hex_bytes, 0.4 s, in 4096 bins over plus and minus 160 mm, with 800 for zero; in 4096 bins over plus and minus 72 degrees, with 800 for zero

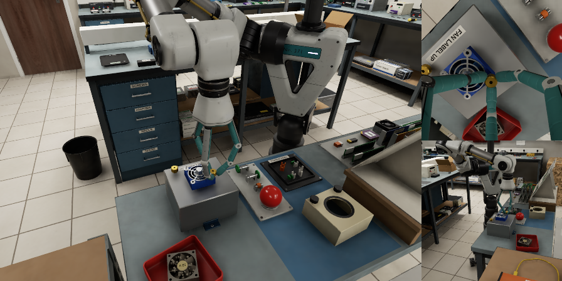R 5 408 467, 0 100 0, 66 0 -75, 12, tips 0 -14 198, 10 6 199, -10 6 199. Camera 531, 0 56 83, 100 0 0

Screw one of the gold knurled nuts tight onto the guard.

80A7EB7EA7FE8027E5E8F80075C8318F287F85E71E88885A
